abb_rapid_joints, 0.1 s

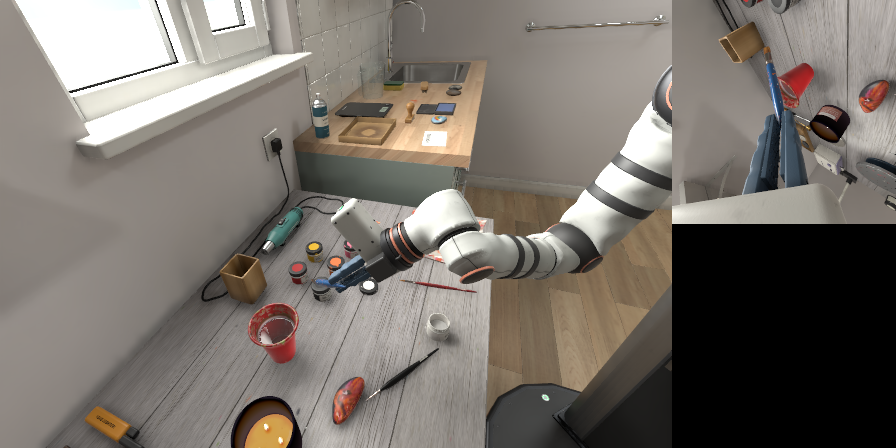R joints 10 8 108 -15 -73 -46, 520 -325 943, 68 -36 -65, -42 53 -73, 7. Torso joints 794. Camera 632 22 1345, -25 -76 -60, -92 38 -9
MoveAbsJ [10.1,8.2,107.6,-14.9,-73.4,-46.0], vmax, fine, tool0;
g_MoveTo 7.4;
Set_torso [794.1];

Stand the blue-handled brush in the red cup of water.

MoveAbsJ [18.9,8.0,100.3,-12.8,-73.5,-35.9], vmax, fine, tool0;
g_MoveTo 0.0;
